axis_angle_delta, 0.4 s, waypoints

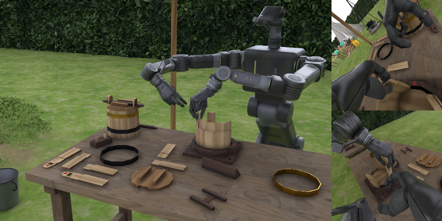R 515 -258 205, -62 41 -67, 66 74 -15, 54, tips 15 12 125, 24 81 125, 6 82 126, -10 40 66, -21 39 59. L 584 -117 174, 6 5 -100, -71 70 -1, 4, tips 15 -35 124, 24 -54 125, 7 -54 125, -10 -42 56, -22 -42 51. Base. Camera 1741 614 638, -75 -59 -31, -62 78 0

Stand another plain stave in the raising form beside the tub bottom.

right position: 0.0 0.0 0.0; gripper: 5.5; thumb: 0.0 0.0 0.0; index: 0.0 0.0 0.0; middle: 0.0 -0.1 0.0; ring: 0.0 0.0 0.0; little: 0.0 0.0 0.0
left position: -0.2 0.3 -0.4; rotation: -0.72 -0.70 -0.01 2.1; gripper: 0.0; thumb: 0.1 -1.1 -0.4; index: -0.1 0.5 -0.2; middle: -0.1 0.6 -0.3; ring: 0.0 0.0 0.0; little: 0.1 0.0 0.0
base: 0.0 0.0 0.0
